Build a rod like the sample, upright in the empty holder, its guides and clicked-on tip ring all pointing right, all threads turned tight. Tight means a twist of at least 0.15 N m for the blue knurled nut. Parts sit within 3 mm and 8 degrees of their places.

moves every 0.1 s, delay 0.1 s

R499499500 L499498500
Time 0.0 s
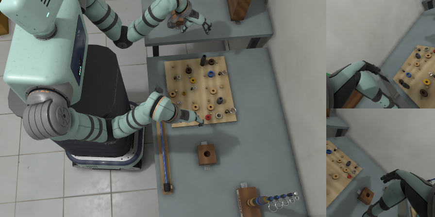C570 R517757334500600500600500497080t513490603i518589604m503590605e447768328 L529757428500600500400500503081t513510603i518411604m503410605e456765427

Lm500501500
Li498500500m500516499
R499498500 Li497500500m500537488
Li496500500m501548468
Lm502538463
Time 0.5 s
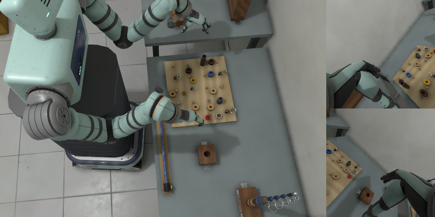C570 R517756334500600500600500497080t513490603i518589604m503590605e447768328 L529757428500600500400500503070t513510603i515411604m504445595e456765427

Li498500500m502518471
hold
Lm500502494
Lm500500496
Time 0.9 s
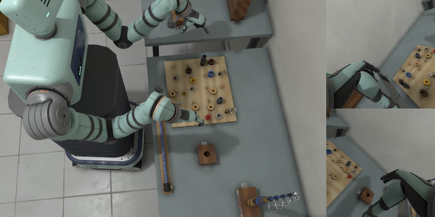C570 R517756334500600500600500497080t513490603i518589604m503590605e447768328 L529757428500600500400500503061t513511603i513411604m505463566e456765427

B500497502
B500489508
Lm500500499 B500478516
B499467523
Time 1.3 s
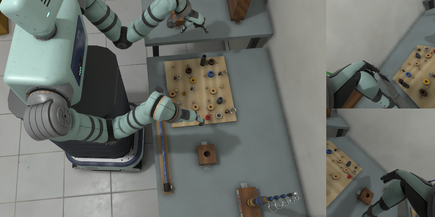C570 R518756334500600499600500499080t513490603i518589604m503590605e448768325 L527757428500600499400500501061t513511603i513411604m505463563e455765423

B499458530
B500449536
B501443540
B501438543
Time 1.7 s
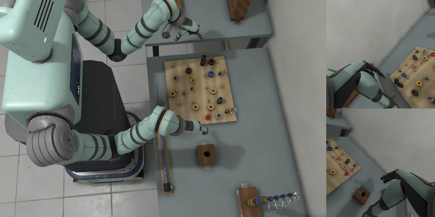C570 R522756322500600500600500510080t513490603i518589604m503590605e454768307 L521756417500600500400500490061t513511603i513411604m505463562e449765406

B500436545
B500434547
B501435546
B501438544
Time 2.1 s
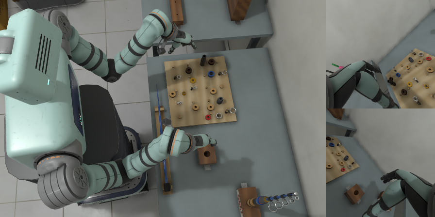C570 R529756310500600500597500524080t513490603i518589604m503590605e463768286 L514756404500600500403500476061t513511603i513411604m505463562e445765383

B500443540
B500449536
B500457530
B500467524
